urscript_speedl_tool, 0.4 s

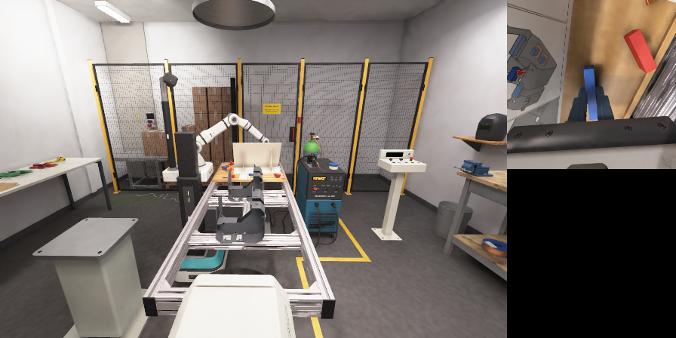R 108 565 1991, 1 100 0, -33 1 94, 13. Base. Camera 638, 0 30 96, 100 0 0

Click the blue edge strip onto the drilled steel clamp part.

speedl(in_tool([0.031, -0.028, -0.148, 0.00, 0.00, 0.14]), a=5)
rq_move(255)
set_base([0.000, 0.000, 0.000])
